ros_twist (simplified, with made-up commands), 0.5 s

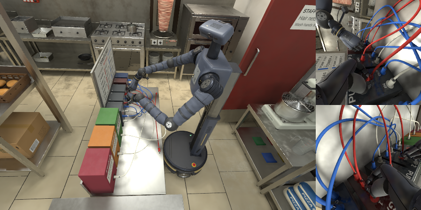R 668 -201 96, 73 -28 -63, -10 86 -49, 0, tips 14 43 123, 16 56 125, 6 43 72, -10 40 64, -22 40 58. L 640 24 121, 68 6 -73, -10 100 0, 2, tips 18 -37 124, 15 -63 126, 7 -45 62, -10 -43 56, -22 -42 51. Base. Camera 366 924 1002, 1 -72 -70, -100 -7 6

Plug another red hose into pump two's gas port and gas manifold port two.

right_twist: {linear: {x: -0.012, y: -0.004, z: -0.006}, angular: {x: 0.00, y: 0.00, z: 0.00}}
right_gripper: {position: 0.012}
right_thumb: {thumb_x: 0.000, thumb_y: -0.017, thumb_z: 0.000}
right_index: {index_x: 0.000, index_y: 0.016, index_z: 0.001}
right_middle: {middle_x: 0.000, middle_y: 0.000, middle_z: 0.002}
right_ring: {ring_x: 0.000, ring_y: 0.000, ring_z: 0.002}
right_little: {little_x: 0.001, little_y: 0.000, little_z: 0.003}
left_twist: {linear: {x: -0.011, y: -0.005, z: -0.001}, angular: {x: 0.00, y: -0.01, z: 0.01}}
left_gripper: {position: 0.012}
left_thumb: {thumb_x: -0.004, thumb_y: 0.025, thumb_z: 0.003}
left_index: {index_x: 0.000, index_y: -0.013, index_z: 0.001}
left_middle: {middle_x: 0.000, middle_y: 0.003, middle_z: 0.009}
left_ring: {ring_x: 0.000, ring_y: 0.003, ring_z: 0.009}
left_little: {little_x: 0.000, little_y: 0.002, little_z: 0.005}
cmd_vel: {linear: {x: 0.000, y: 0.000}, angular: {z: 0.000}}
